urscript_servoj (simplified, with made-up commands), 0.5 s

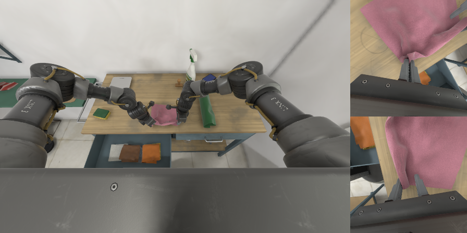R joints 78 3 -121 75 -47 0 68, 505 -21 874, -2 17 -98, 99 11 0, 32. L joints 80 26 -123 101 -39 -22 112, 485 150 888, 18 -20 -96, -72 -70 1, 3. Torso joints 893. Base. Head 0 59. Camera 118 0 1573, 52 0 -86, 0 -100 0
right: servoj([1.3668, 0.0468, -2.1184, 1.3158, -0.8219, 0.0004, 1.1919])
right: rq_move(182)
left: servoj([1.3895, 0.4467, -2.1461, 1.7656, -0.6842, -0.3856, 1.9627])
left: rq_move(248)
set_torso([0.893])
set_base([0.000, 0.000, 0.0000])
set_head([-0.0015, 1.0283])

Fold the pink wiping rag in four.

right: servoj([1.3633, 0.0107, -2.1233, 1.2919, -0.8557, -0.0138, 1.2263])
left: servoj([1.3895, 0.4474, -2.1463, 1.7659, -0.6836, -0.3855, 1.9616])
left: rq_move(255)
